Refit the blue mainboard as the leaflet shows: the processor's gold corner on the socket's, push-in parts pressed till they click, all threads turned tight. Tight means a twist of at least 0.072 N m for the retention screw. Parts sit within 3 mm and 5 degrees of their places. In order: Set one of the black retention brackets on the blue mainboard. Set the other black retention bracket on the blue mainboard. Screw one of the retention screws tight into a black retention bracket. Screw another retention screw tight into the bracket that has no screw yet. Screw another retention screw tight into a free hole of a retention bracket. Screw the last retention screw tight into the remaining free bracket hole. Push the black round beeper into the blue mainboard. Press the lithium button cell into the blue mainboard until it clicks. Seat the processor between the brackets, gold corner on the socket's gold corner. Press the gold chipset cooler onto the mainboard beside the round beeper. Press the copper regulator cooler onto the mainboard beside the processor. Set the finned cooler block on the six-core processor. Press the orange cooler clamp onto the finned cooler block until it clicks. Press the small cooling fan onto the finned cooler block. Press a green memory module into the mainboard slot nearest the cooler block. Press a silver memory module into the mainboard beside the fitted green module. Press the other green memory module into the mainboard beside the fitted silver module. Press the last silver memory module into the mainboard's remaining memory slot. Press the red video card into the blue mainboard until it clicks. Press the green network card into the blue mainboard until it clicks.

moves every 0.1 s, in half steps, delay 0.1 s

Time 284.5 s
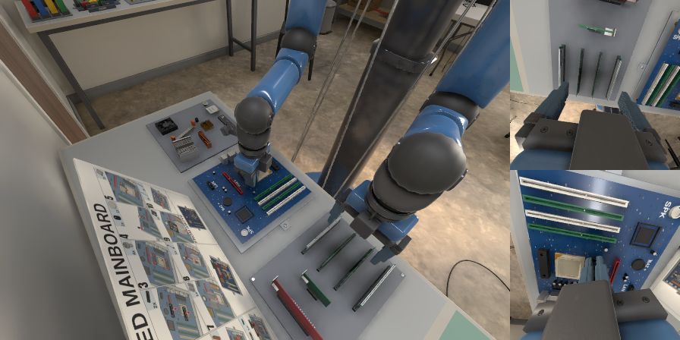C552 R506634345500600500432500427008e538572418 L557612296500600500438500579094e610575351

R501498502500610500500
R501498502500610500500
R501498502500610500500
R501498502500608500500
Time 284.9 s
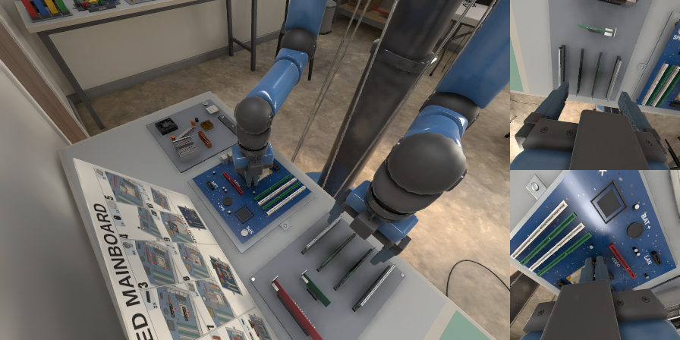C552 R506634345500600500400500501008e538572419 L557612296500600500438500579094e610575351

R501498502500608500500
R501498502500610500500
R501498502500610500500
R501498502499610498500
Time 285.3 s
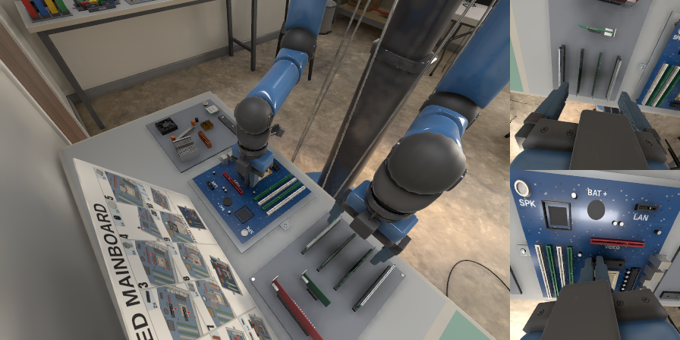C552 R506634345500600500433500575008e538572418 L557612296500600500438500579094e610575351

R501498502499610498500
R503498501500610500500
R503498501500610500500
R503498501500610500500
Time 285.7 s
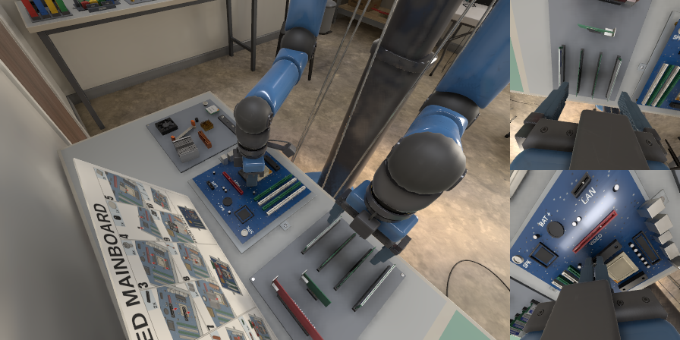C552 R506634345500600500511500599008e538572419 L557612296500600500438500579094e610575351

R503498501500610500500
R503498501500610500500
R502498499500608500500
R502498499500608500500
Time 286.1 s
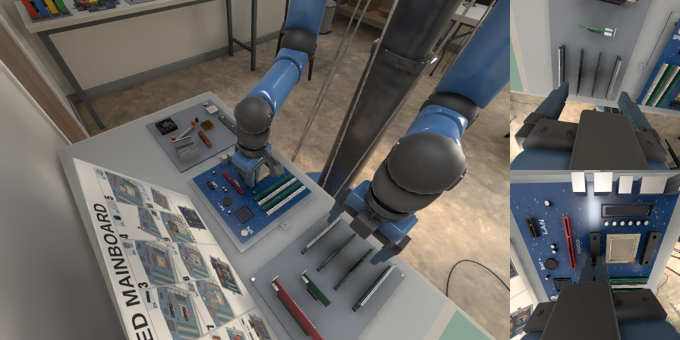C552 R506634345500600500574500567008e538572419 L557612296500600500438500579094e610575351

R502498499500610500500
R502498499500610500500
R502498499500584500510
R500498500500540500507
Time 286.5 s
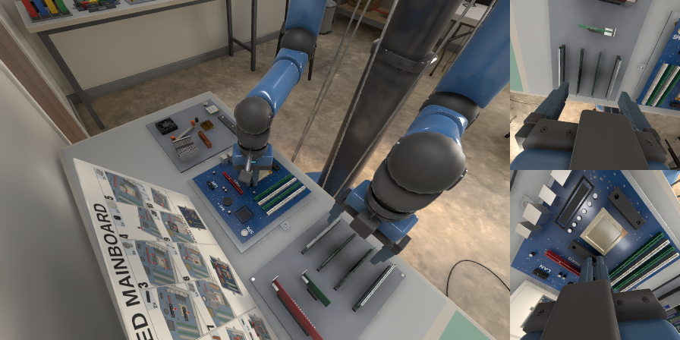C552 R506634345500600501600500493008e538572418 L557612296500600500438500579094e610575351

hold
hold
hold
hold
R500500500499476498500
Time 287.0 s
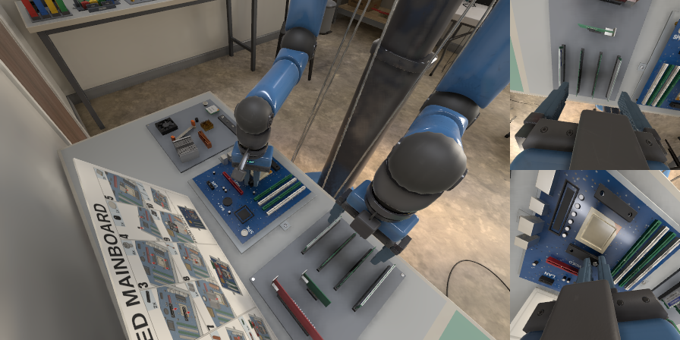C552 R506634345500600501599500483015e538572418 L557612296500600500438500579094e610575351

R500500500499432498500
R500500500498402501500
R500500500498392501500
R503498501500390500500
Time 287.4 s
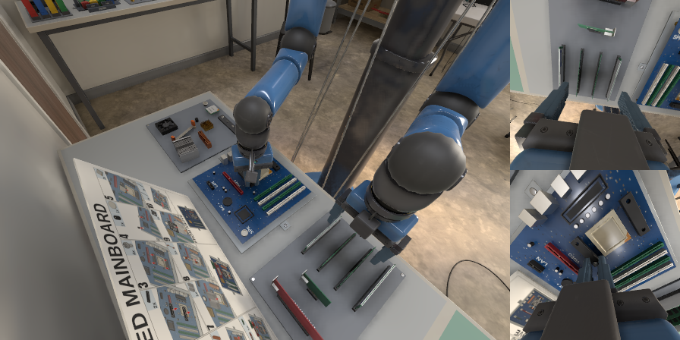C552 R506634345500600500596500526015e538572419 L557612296500600500438500579094e610575351

R500498500500390500500
R500500500500390500500
R500500500500390500500
R500500500500390500500
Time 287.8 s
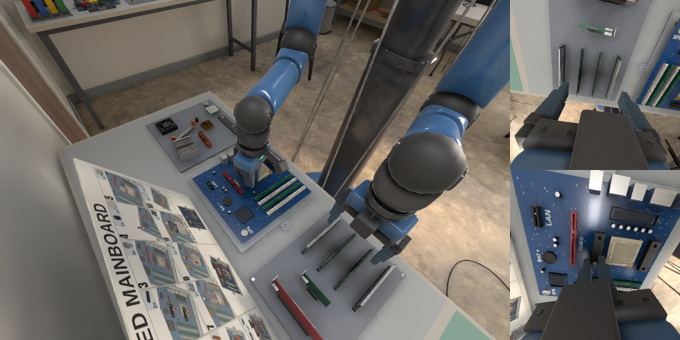C552 R506634345500600500535500594015e538572419 L557612296500600500438500579094e610575351

R500500500500390500500
R500498500500390500500
R500498500500390500500
R500500500500390500500
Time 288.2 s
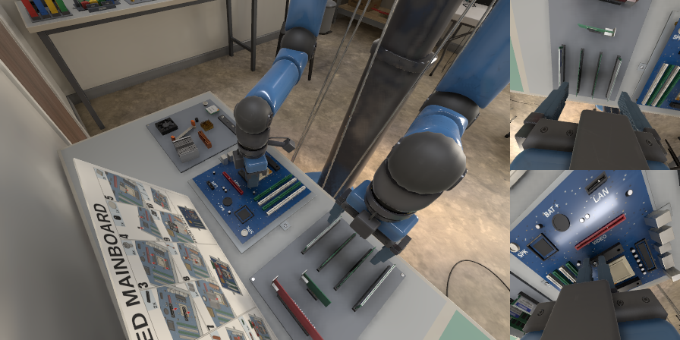C552 R506634345500600500454500589015e538572418 L557612296500600500438500579094e610575351

R501500502500390500500
R501500502500390500500
R500500500500392500500
R500500500500392500500
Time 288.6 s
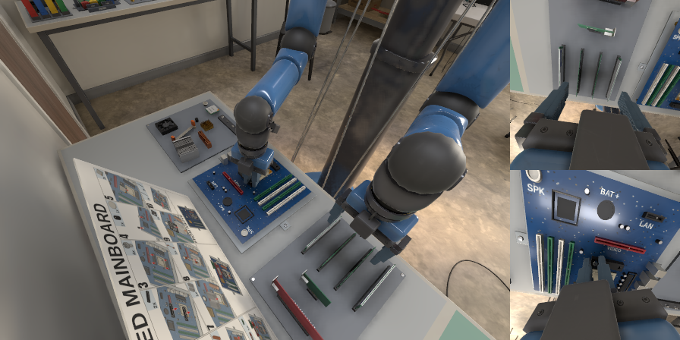C552 R506634345500600500403500526015e538572419 L557612296500600500438500579094e610575351

R500498500500390500500
R500498500500390500500
R500500500500390500500
R500500500500390500500
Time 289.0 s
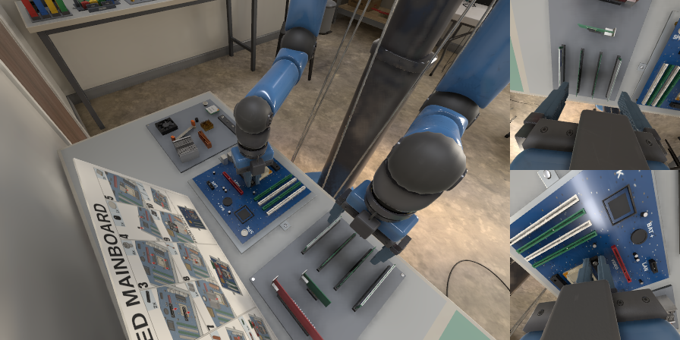C552 R506634345500600500416500446015e538572418 L557612296500600500438500579094e610575351

R500500500498390501500
R500500500498390501500
R501500502500390500500
R500498500500390500500
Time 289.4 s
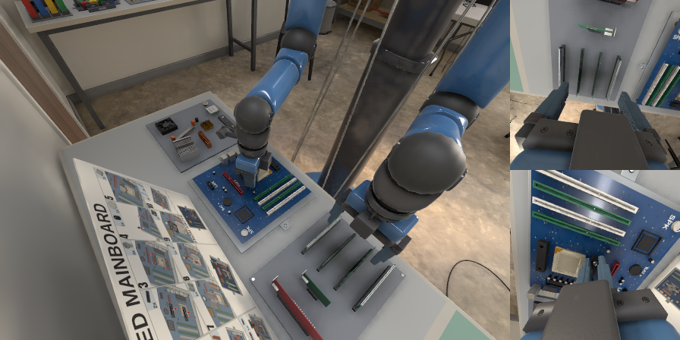C552 R506634345500600500484500401015e538572419 L557612296500600500438500579094e610575351

R500498500500392500500
R500500500500392500500
R500500500500390500500
R500500500500414500500
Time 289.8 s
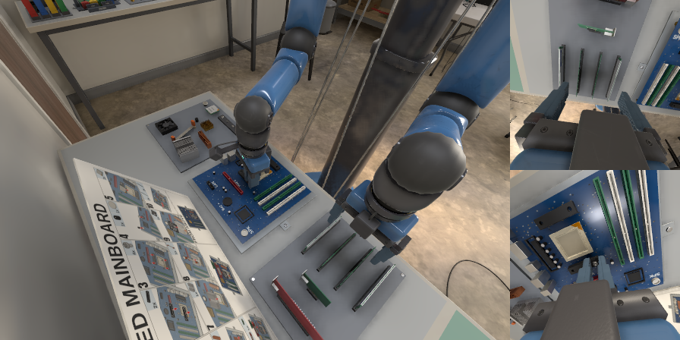C552 R506634345500600500562500421015e538572418 L557612296500600500438500579094e610575351

R500498500500460500500
hold
hold
R500500500500500500500
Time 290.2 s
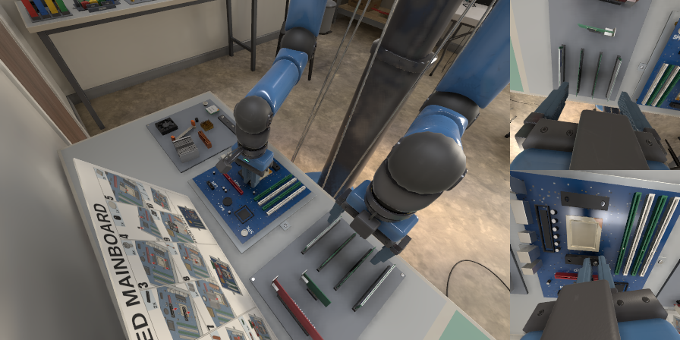C552 R506634345500600500582500442015e538572418 L557612296500600500438500579094e610575351

hold
hold
R501500502500500500485
hold
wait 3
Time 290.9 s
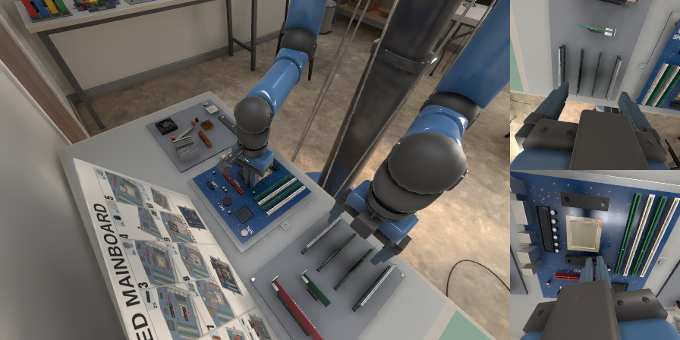C552 R506634345500600500582500442007e538572419 L557612296500600500438500579094e610575351

R500500500
R500500500500522500500
R500500500500562500500
R500500500500590500500
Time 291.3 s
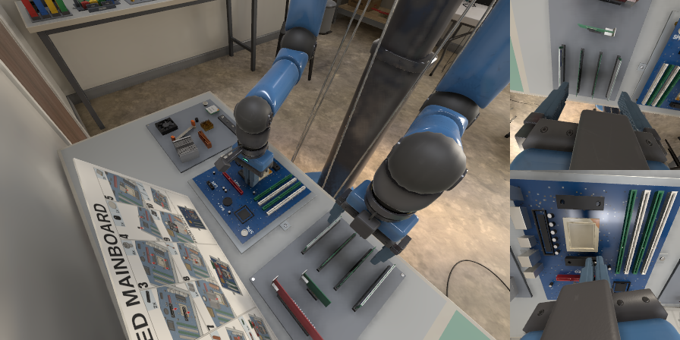C552 R506634345500600500573500432007e538572418 L557612296500600500438500579094e610575351

R500500500500598500500
R500500500500600500500
R500500500501600502500
R500500500501598502500
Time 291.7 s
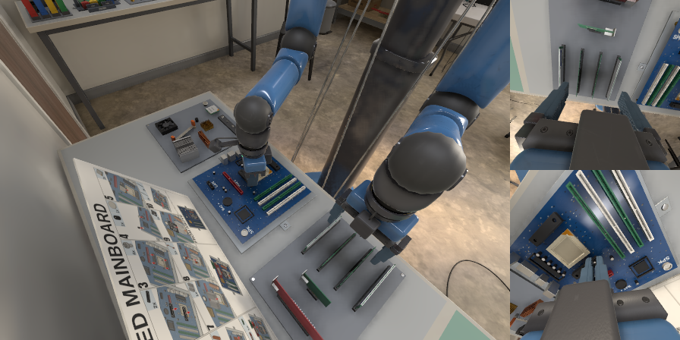C552 R506634345500600500498500400007e538572419 L557612296500600500438500579094e610575351

R500500500500598500500
R500500500500598500500
R500500500500600500500
R501500502500600500500
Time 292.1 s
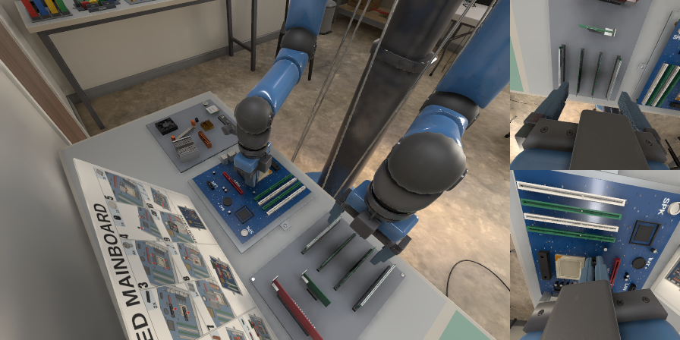C552 R506634345500600500430500428007e538572418 L557612296500600500438500579094e610575351

R501500502500598500500
R501500502500598500500
R501500502500600500500
R501500502500600500500
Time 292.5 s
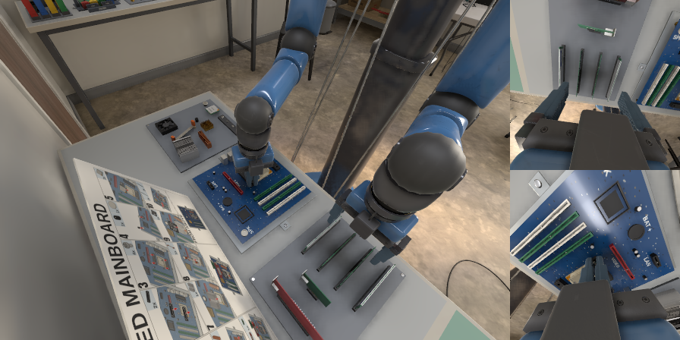C552 R506634345500600500400500495007e538572419 L557612296500600500438500579094e610575351

R501500502500598500500
R501498502500594500500
R501498502499586498500
R501498502499580498500
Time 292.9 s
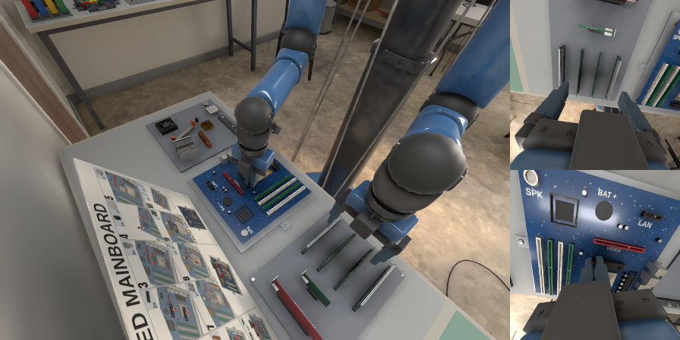C552 R506634345500600500421500561007e538572419 L557612296500600500438500579094e610575351

R501500502500580500500
R501500502500580500500
R501500502500580500500
R501500502502580499500
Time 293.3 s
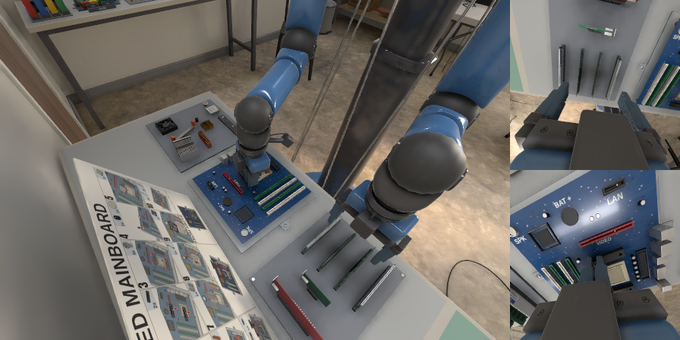C552 R506634345500600500462500593007e538572419 L557612296500600500438500579094e610575351

R500500500502580499500
R500500500500562500510
R500500500498528501508
hold
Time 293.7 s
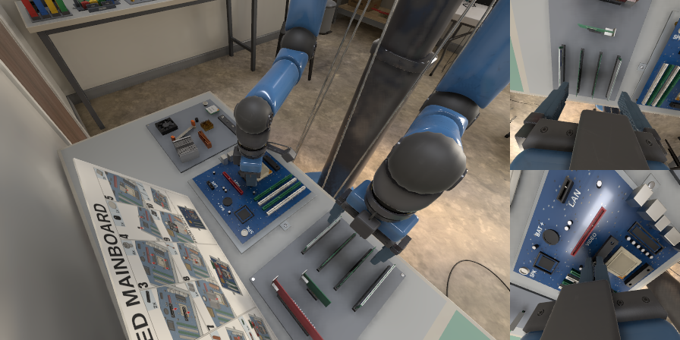C552 R506634345500600500511500599008e538572419 L557612296500600500438500579094e610575351

R500500500500502500500
R500498500
hold
hold
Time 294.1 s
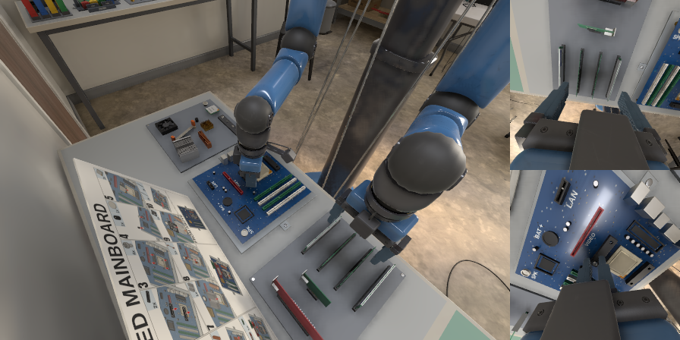C552 R506634345500600500513500599015e538572419 L557612296500600500438500579094e610575351

hold
R501484502
R498468505500498500500
R496464515500496500500
R493472529500494500506
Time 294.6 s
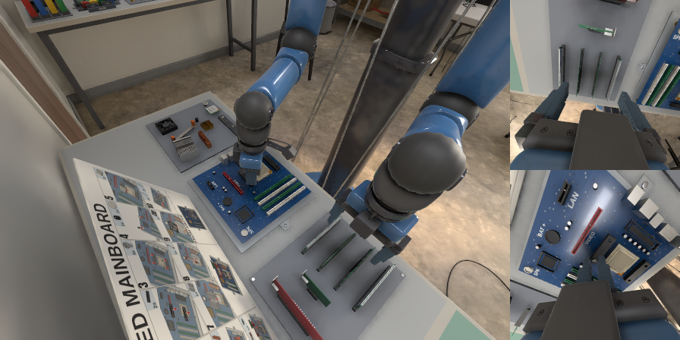C552 R506629346500600500511500599015e538573420 L557612296500600500438500579094e610575351

R487484550500484500500
R482494567502472499500
R477498582502468499500
R474500590500466500500
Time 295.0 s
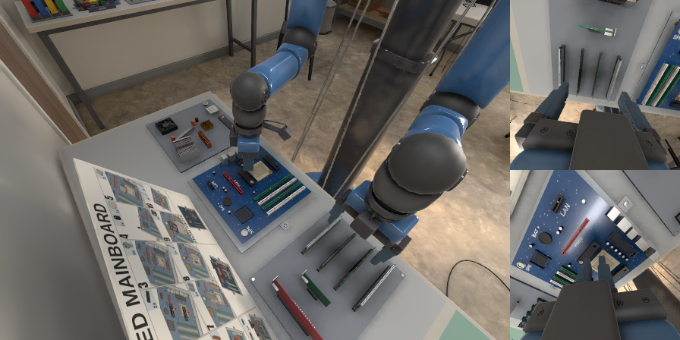C552 R503626358500600500496500600021e541575430 L557612296500600500438500579094e610575351

R476500594500466500500
R476500594501466502500
R474500595501466502500
R473500593501466502500
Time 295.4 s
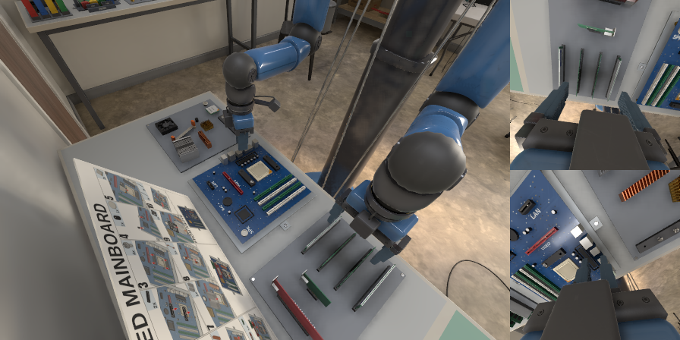C552 R498626376500600499474501596021e546575439 L557611296500600500438500579094e610575351

R473502593503466501500
R473502593503466501500
R476500585500468500500
R481502570500470500500
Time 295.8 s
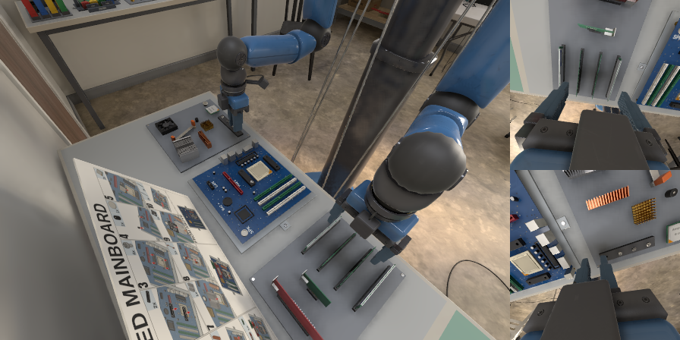C552 R492626399500600499447501585021e557574446 L557612296500600500438500579094e610575351

R486516548503482501500
R491528528503494501500
R494526511
R499520503
